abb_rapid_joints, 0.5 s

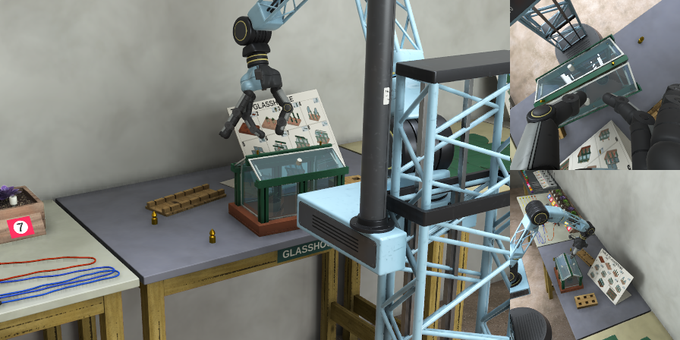R joints 11 25 20 106 -2 75 -45, 566 71 243, -42 5 -91, 53 82 -20, 27, tips 0 -27 176, 30 122 160, 0 24 178, -30 124 157. Torso joints 470. Base. Camera -1212 1128 792, 83 -47 -31, -50 -87 -1
MoveAbsJ [11.0,24.7,20.5,105.6,-1.7,75.1,-44.5], vmax, fine, tool0;
g_MoveTo 27.3;
Set_thumb [0.0,-26.9,176.1];
Set_index [30.3,121.8,159.6];
Set_middle [0.0,23.7,178.0];
Set_ring [-30.3,124.2,156.9];
Set_torso [470.4];
Set_base [0.0,0.0,0.0];

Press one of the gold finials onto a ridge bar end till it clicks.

MoveAbsJ [2.0,14.6,24.1,117.3,1.1,58.8,-29.1], vmax, fine, tool0;
g_MoveTo 26.8;
Set_thumb [0.0,-26.4,175.9];
Set_index [30.3,125.8,155.6];
Set_middle [0.0,23.5,178.0];
Set_ring [-30.3,123.9,157.4];
Set_base [0.2,0.0,0.0];
